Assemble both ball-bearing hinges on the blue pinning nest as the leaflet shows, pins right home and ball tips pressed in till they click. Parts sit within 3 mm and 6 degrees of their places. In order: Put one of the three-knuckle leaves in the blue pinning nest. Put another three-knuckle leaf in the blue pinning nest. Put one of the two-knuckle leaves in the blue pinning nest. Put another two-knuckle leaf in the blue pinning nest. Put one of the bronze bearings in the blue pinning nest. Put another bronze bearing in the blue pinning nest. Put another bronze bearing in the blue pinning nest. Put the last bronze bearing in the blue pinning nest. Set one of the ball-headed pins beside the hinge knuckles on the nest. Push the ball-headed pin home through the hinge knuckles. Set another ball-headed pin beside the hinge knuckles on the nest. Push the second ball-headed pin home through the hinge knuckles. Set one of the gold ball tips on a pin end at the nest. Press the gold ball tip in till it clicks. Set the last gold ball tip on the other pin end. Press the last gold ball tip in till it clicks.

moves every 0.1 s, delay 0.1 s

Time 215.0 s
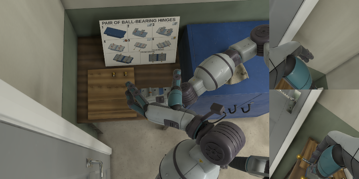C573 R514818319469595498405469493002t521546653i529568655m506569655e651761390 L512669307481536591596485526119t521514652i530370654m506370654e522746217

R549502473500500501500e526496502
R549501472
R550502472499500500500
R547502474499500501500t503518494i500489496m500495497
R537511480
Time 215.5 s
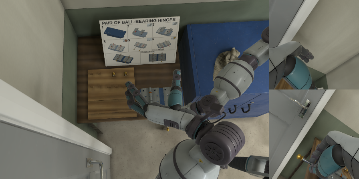C573 R540818305467594498406467493002t521546653i529568655m506569655e666760391 L512669307481537591595485526119t521514652i530370654m506370654e522746217

R526521486
R512522496
R503516503
R500508504
R500503502
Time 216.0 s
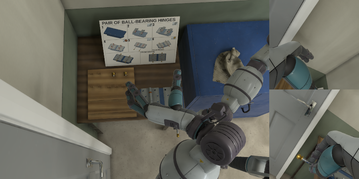C573 R555826299466594497406466494002t521546653i530568655m506569654e673763389 L512669307481536591595485526119t521514652i530370654m506370654e522746217

hold
hold
hold
R500500502
R499500505501501500500
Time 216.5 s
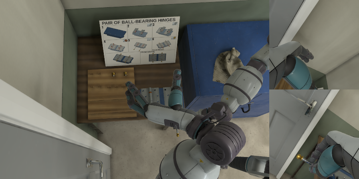C573 R555827299466594497406466494002t521546653i530568655m506569654e673763389 L512669307481536591595485526119t521514652i530370654m506370654e522746217

R499499506
R499499506500501500500
R500500506
R500500506
R500500506
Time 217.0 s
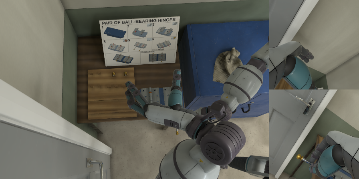C573 R554827302466594498406466495002t521546653i530568655m506569654e674761389 L512669307481536591595485526119t521514652i530370654m506370654e522746217

R500500506
R500500506
R500500506e500492503
R500500506e499492503
R499499506
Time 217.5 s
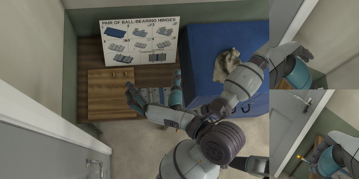C573 R554827305466594498406466495002t521546653i530568655m506569654e675758391 L512669307481536591595485526119t521514652i530370654m506370654e522746216

R500500505
R500499506
R500500506
R500500506
R500500506
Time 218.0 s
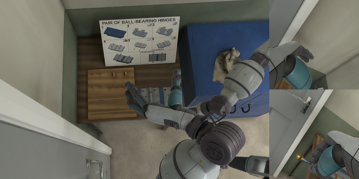C573 R554827308466594498406466495002t521546653i530568655m506569654e676755392 L512669307481536591595485526119t521514652i530370654m506370654e522746216

R499500506
R499500506
R500500506
R500500507
R500500506
